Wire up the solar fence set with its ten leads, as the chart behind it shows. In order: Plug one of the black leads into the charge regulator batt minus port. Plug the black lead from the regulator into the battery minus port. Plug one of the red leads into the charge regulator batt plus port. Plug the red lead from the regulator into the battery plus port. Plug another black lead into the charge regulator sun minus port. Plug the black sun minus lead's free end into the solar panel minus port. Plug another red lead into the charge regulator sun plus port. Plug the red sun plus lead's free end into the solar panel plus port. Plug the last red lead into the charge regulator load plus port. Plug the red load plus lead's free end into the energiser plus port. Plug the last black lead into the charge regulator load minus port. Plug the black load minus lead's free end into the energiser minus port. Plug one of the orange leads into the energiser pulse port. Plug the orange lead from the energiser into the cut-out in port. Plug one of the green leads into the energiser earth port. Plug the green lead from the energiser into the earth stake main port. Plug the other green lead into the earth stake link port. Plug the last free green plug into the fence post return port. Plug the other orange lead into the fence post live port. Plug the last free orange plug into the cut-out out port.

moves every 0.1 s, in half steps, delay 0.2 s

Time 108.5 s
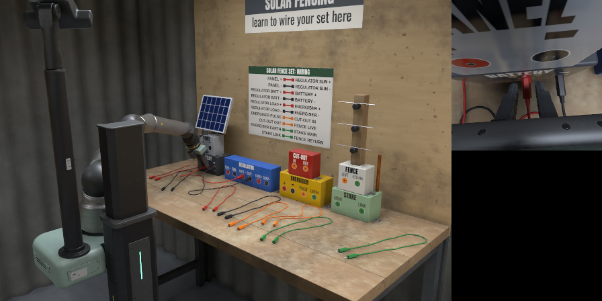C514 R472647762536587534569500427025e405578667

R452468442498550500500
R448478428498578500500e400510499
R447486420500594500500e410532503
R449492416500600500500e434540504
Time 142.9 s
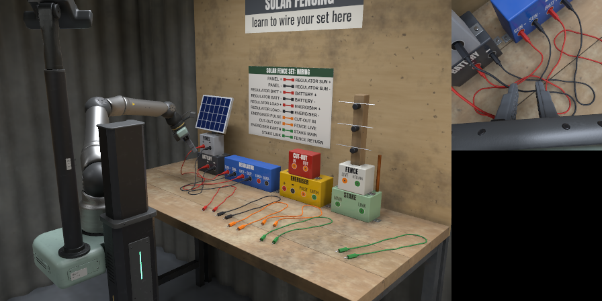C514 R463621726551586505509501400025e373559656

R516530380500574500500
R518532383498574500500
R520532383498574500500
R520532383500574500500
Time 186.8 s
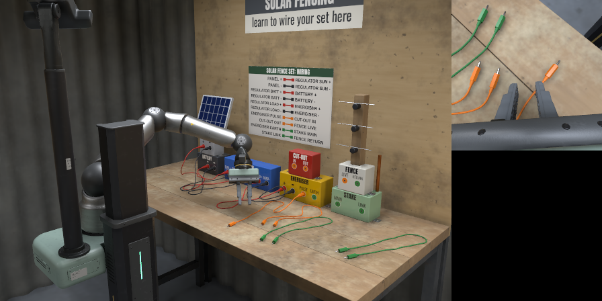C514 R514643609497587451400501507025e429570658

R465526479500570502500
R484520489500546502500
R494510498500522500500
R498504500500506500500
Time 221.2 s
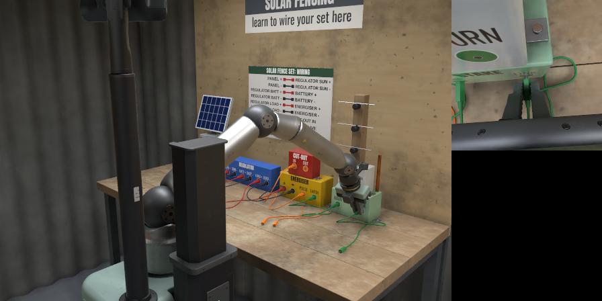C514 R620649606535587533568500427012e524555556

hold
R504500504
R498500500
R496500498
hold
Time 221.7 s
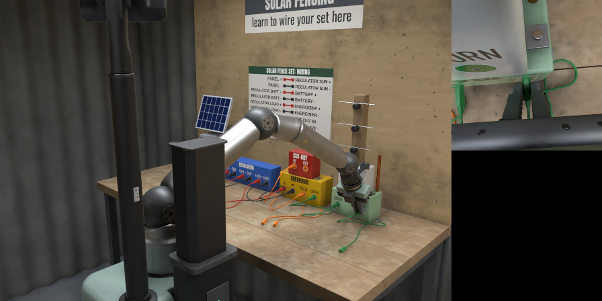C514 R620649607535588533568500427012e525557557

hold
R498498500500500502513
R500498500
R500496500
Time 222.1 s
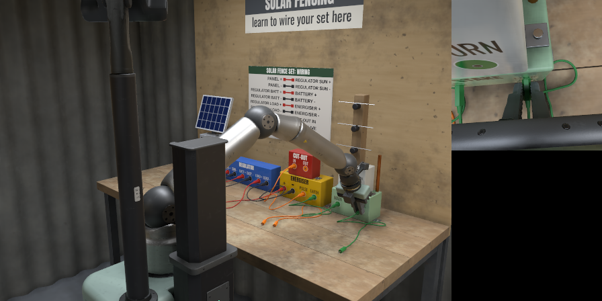C514 R620649607536587534568500427012e525556557

R498496498e494498506
R494492496
R492490492
R485480483500508500500
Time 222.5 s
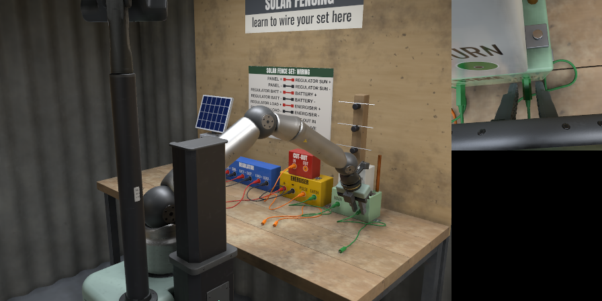C514 R620648606536587534568500427025e524556558

R475472473500520500500
R467470463500544500500
R463478453498570500500
R462484449498588500500
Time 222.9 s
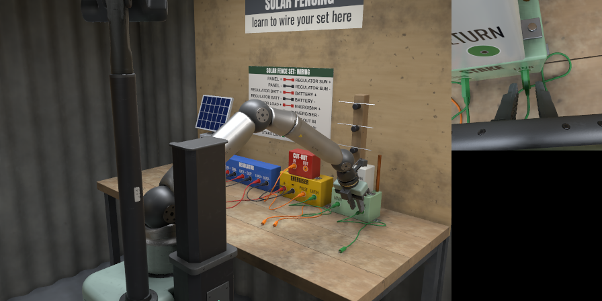C514 R617644603538587531563500422025e519550557

R462486443500594500500
R464490439498596500500
R466494439498596500500
R468498441498596498500
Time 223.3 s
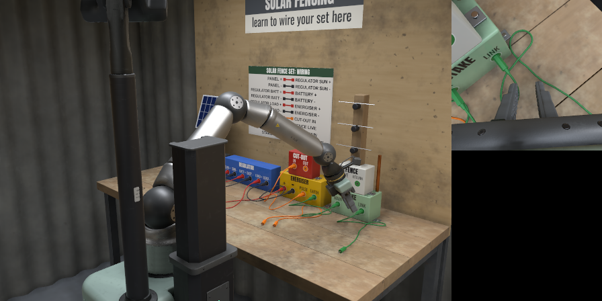C514 R608640591549587504507501400025e501548574

R470500437498598498500
R470504437498598500500
R472508437498596500500
R472510435498594500500e544566507
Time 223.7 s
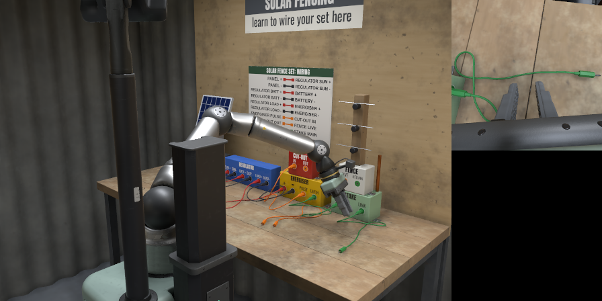C514 R601639578539587470438501421025e492562590

R472512437498594502500
R474516437500596502500
R476520437500596500500
R480524445498594500500
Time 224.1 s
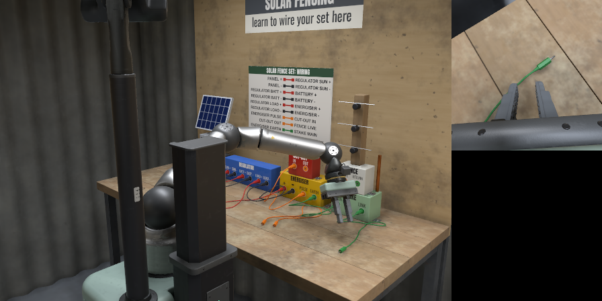C514 R594642562504587451400500492025e504578590

R483526459500588500500
R491524476500568500500
R494518490500546500500
R498510498500524500500e518516489
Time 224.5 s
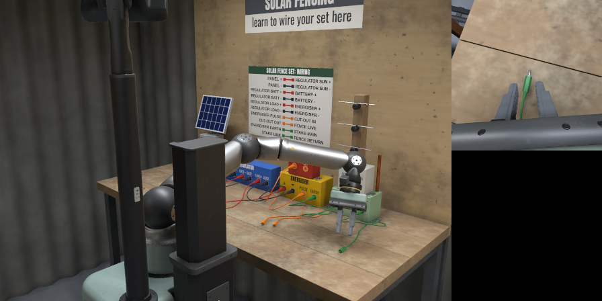C514 R590646552475587457414500551025e516583583

hold
hold
hold
R500526500
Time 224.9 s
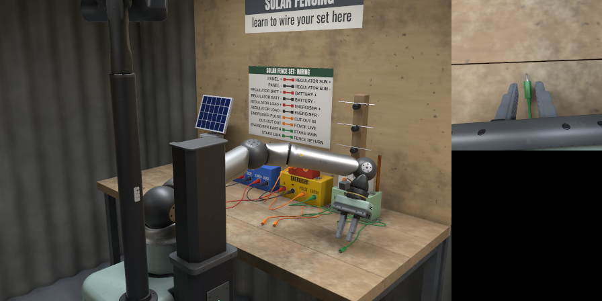C514 R590649550465587464428500569025e521586580

R500548500
R500542500
R500526500
hold
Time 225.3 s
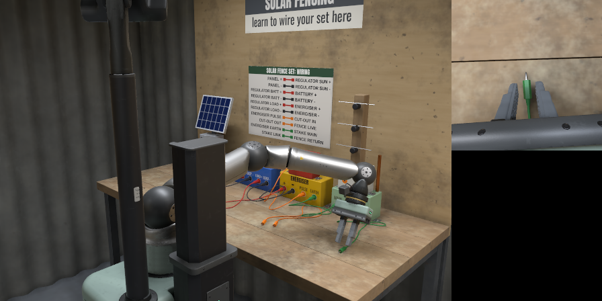C514 R590654551466586463427500569025e521589580

R500504500
hold
hold
R500500500500498500475
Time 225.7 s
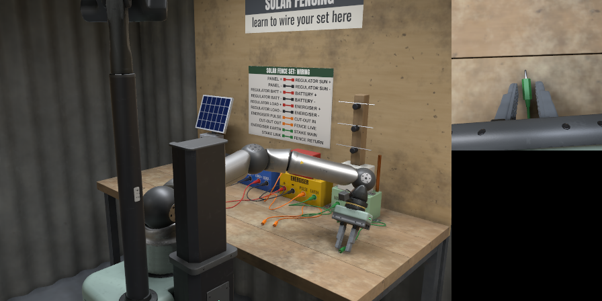C514 R590658550466587464427500569025e521590580

hold
hold
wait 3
R500490502
R500480502500498500500
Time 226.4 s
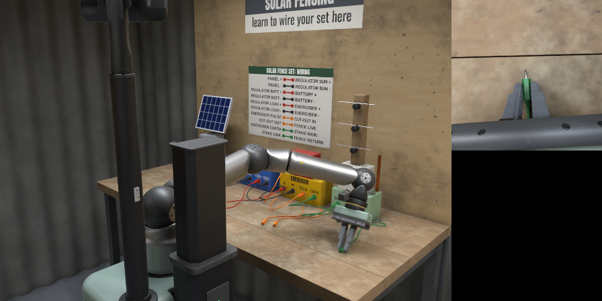C514 R590658550466587463427500568012e521590581

R502464506500482500500
R506450514500462500500
R507440526500434500500
R511436536500408500500e422454548
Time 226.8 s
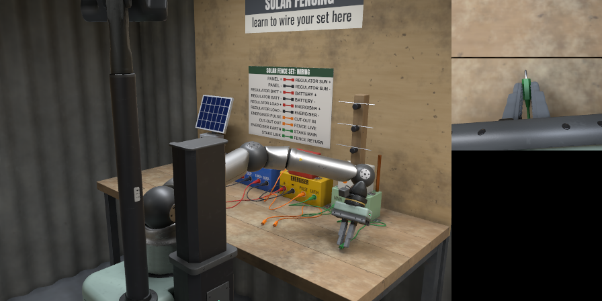C514 R590652552470587460420500560012e518586583

R511440546500398500500
R512444552500396500500
R512448556500394500500
R512452560500394500500
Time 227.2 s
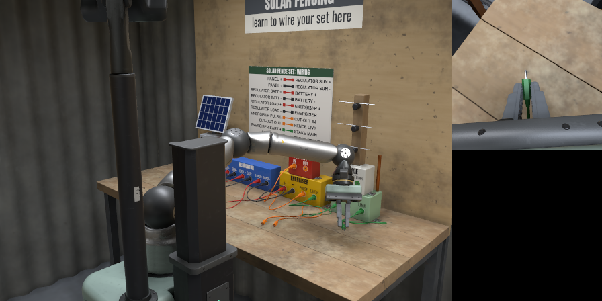C514 R592640559497587451400500506012e504577590

R514456564500394500500
R516460565500394500500
R518464567500394500500e478404441
R522468567500394500500e505408420
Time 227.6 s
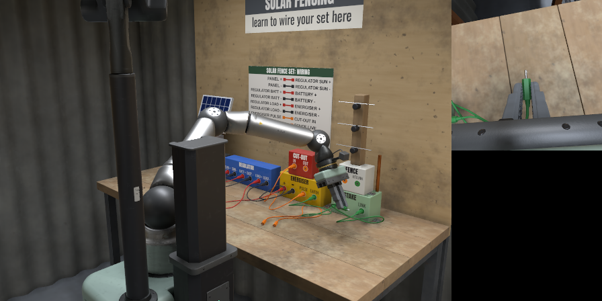C514 R595629572534587464427500432012e487558590

R526474569502394500500e535416401
R528480569502396502500
R534488569500396500500
R538496565502404500500
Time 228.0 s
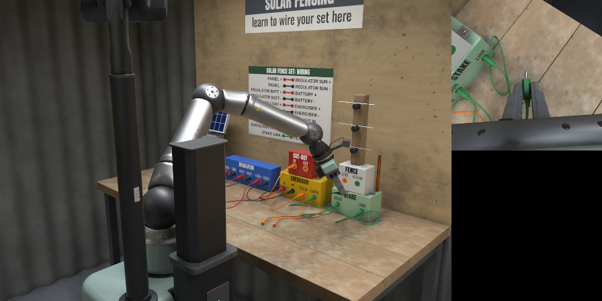C514 R599622587549587500500500400012e487539573

R540506555502430500500
R537516543502456500500
R527518529502480502500
R518512515
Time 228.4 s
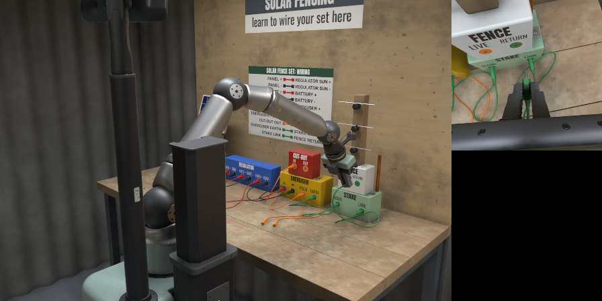C514 R607621601539587530563499422012e504536557

R506506508500500500500
hold
R500502498
hold
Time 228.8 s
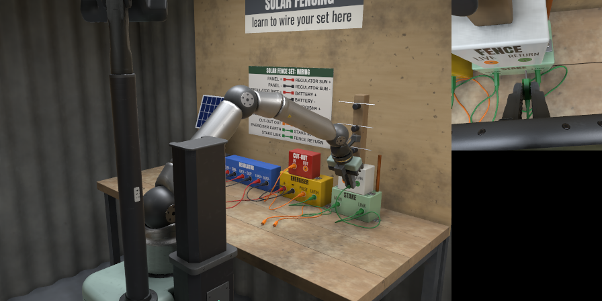C514 R611624606535587534569500428012e510541557

hold
R500500500
R504500504
R510500510
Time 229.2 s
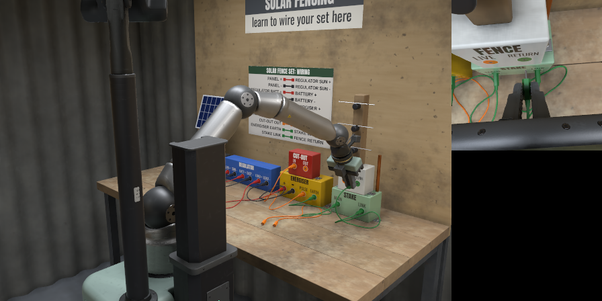C514 R611624606535587534569500428012e510541557

R515500517
R515498517
R519500519
R525500523
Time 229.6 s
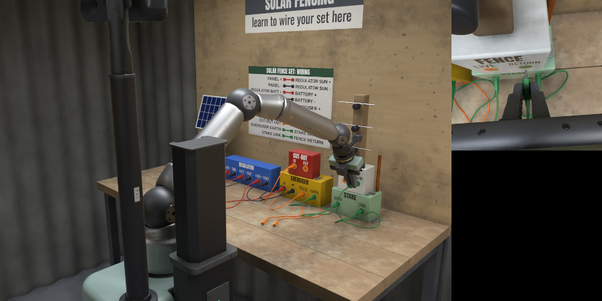C514 R613624608535587534569500428012e512543559

R523500521
R516500515
hold
hold
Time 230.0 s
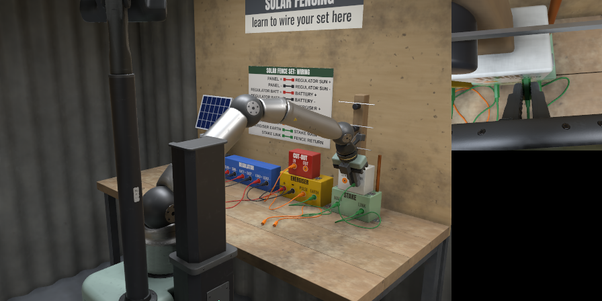C514 R616624611534588533569500428012e515548561

R504500506
R498500500
hold
hold
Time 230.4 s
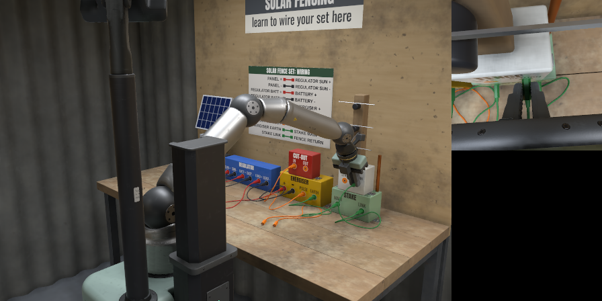C514 R616624611535587533569500428012e514547561

R500498500500498500513
hold
R500496500
R498496498
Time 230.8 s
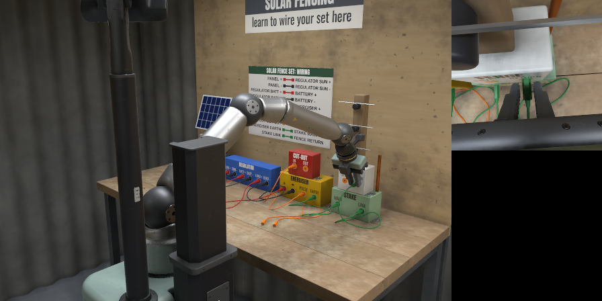C514 R616624611535587534570500428025e514547560

R494490494
R486486490500502500500
R471476481500508500500
R453472472500520500500
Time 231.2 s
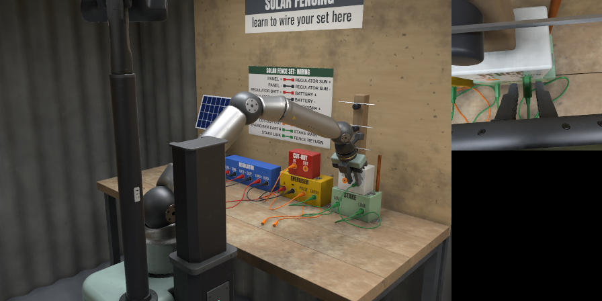C514 R615622610535587534570500428025e514546560

R431482470500546500500
R415500471500572500500
R411514481500584500500
R412522485498588500500e381528600
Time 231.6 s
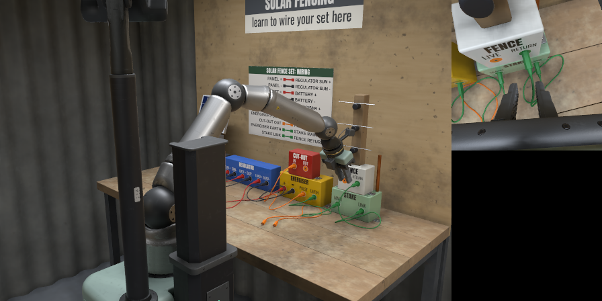C514 R603618604543587524549500413025e501536560

R414528489498590500500e386560610
R410530493498594500500
R410534495498596500500
R412540499498598500500
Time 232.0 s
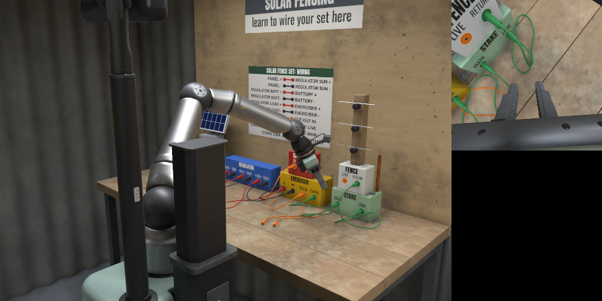C514 R581624600547587488475501403025e470545585

R412544499498598500500
R412546501498596500500
R414550503498596500500
R418554505498598500500
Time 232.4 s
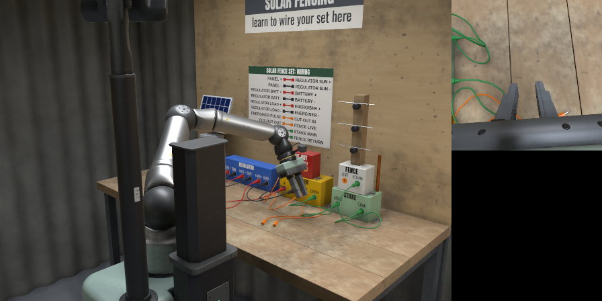C514 R564632600531587462422501438025e462560596

R428556506498596502500
R440554504500594502500e536552515
R460542503500576502500e536544511
R480530503498552502500e532530505
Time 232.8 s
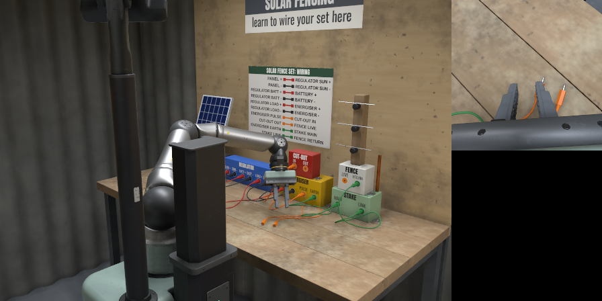C514 R547643601498587451400501505025e463574602

R492518502500528502500
hold
hold
R500500500500500500500
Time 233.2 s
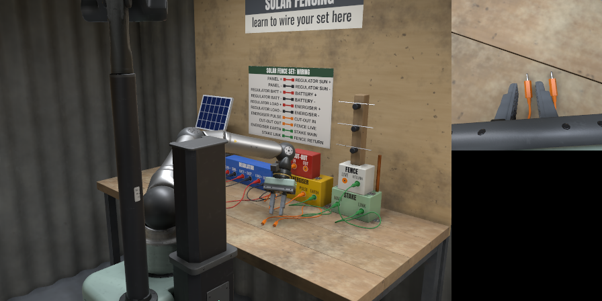C514 R543649601481587454408500538025e469580604

R500502500
R500522500
R500544500500498500500
R500544500
R500530500
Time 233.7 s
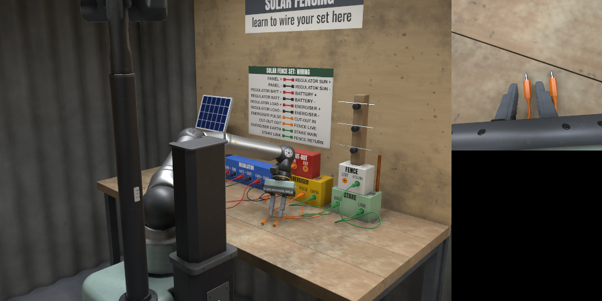C514 R543652601481587454408500538025e469581604

R500516500
hold
hold
R500500500500500500475
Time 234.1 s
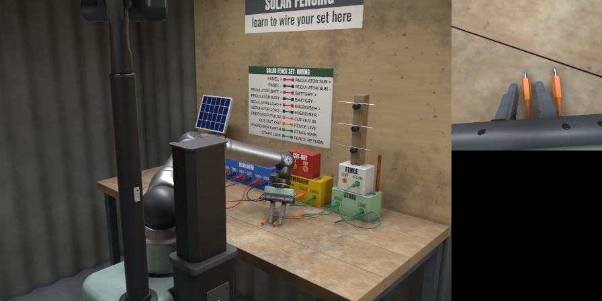C514 R543658601481587454407500538025e470584605

hold
hold
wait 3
R500490500
R502480500500496500500
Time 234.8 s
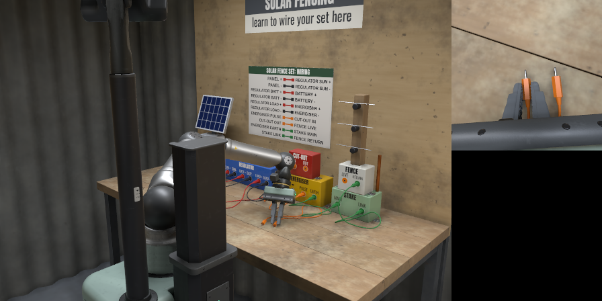C514 R543658601481587454407500538012e470584605

R508464500500484500500
R516450503500466500500
R528440505500440500500
R540436505500420500500e460462493
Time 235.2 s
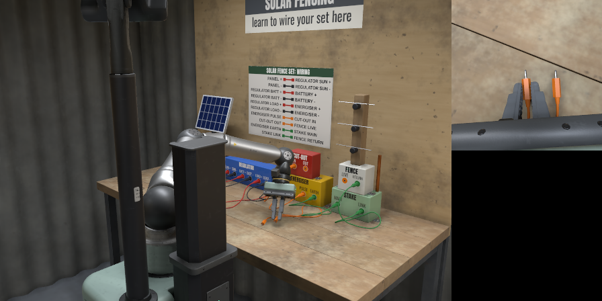C514 R544652601485587452404500529012e469582604

R550438504500412498500
R556444504500408498500
R562450504500406500500
R566454504500408500500
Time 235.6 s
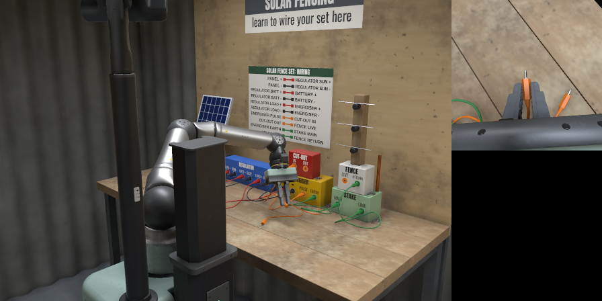C514 R554638602515587453405500469012e461573602

R568456504500408500500
R568460504500406500500
R570464506500406500500
R572468508500408500500
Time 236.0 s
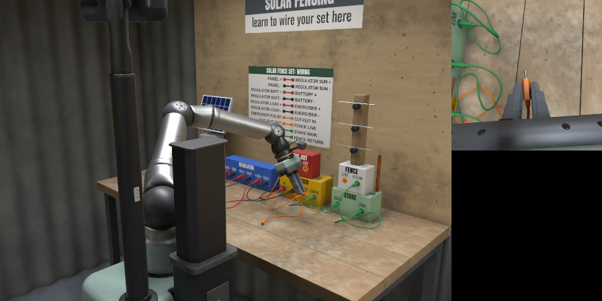C514 R568628603542587474448500415012e459556594

R572476512500410500500
R572482516500410502500
R571488524502412502500
R569494528502416500500
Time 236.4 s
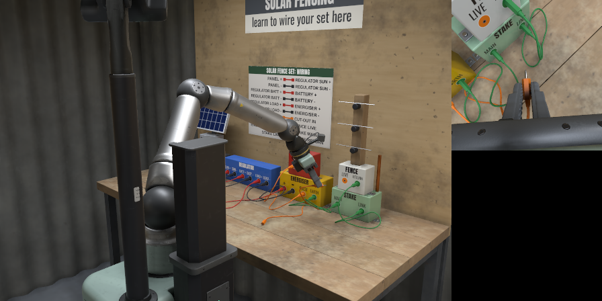C514 R584622606548587507515499401012e474537577

R561504532502436500500
R551514532502460500500
R535518527502480500500e544532505
R519514517
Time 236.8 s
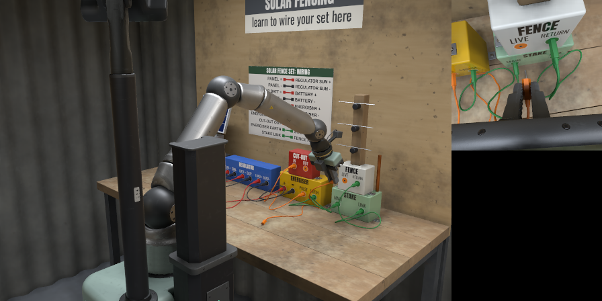C514 R598621612538587531564499423012e498534561

R508508508500498500500
hold
hold
R500500502
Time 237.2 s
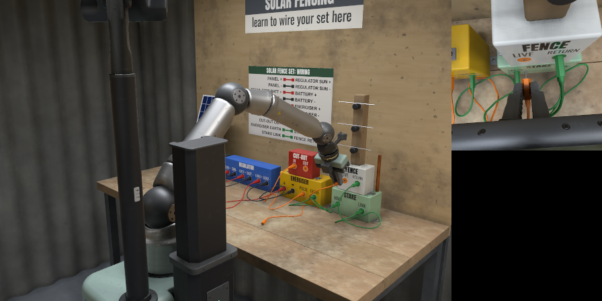C514 R602624615536587534569500428012e504539562

hold
R506500506
R512498512
R515500517
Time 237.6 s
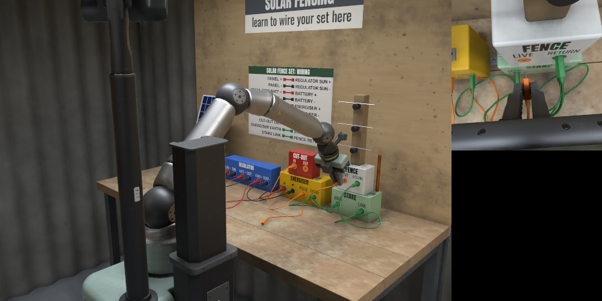C514 R602624615536587534569500427012e504539562

R515500517
R521500519
R525500523
R519500519
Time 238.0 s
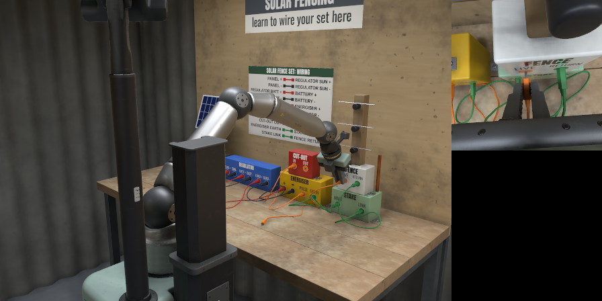C514 R606624619535587533569500427012e507544565

R514500512
R512500512
hold
hold
R506500508
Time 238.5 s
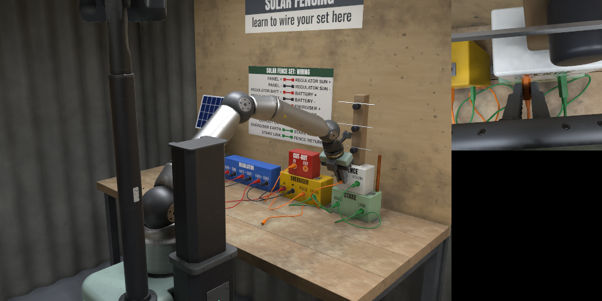C514 R607624620534588532569500427012e509546566

R500500502
R498500500
hold
hold
R500498500500500500513
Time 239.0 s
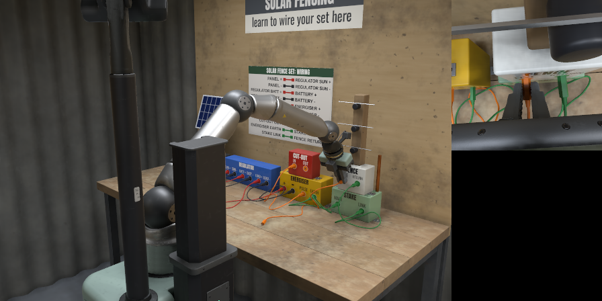C514 R607624620536587533569500427012e508545565

R502498502
R500496502
R498496498
R494490494
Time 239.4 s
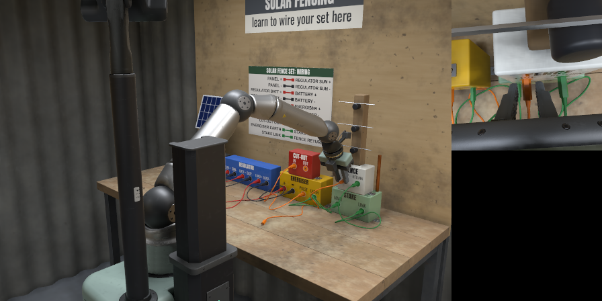C514 R607624621536587533569500427025e508545565

R488486488500502500500
R471476479500508500500
R451472470500520500500
R429482470500544500500
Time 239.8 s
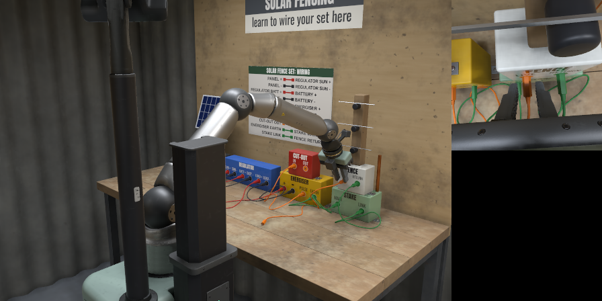C514 R606622619536587533568500427025e506543564

R417500469500568502500
R413514475500580502500
R415520477498586500500
R412526483498590498500
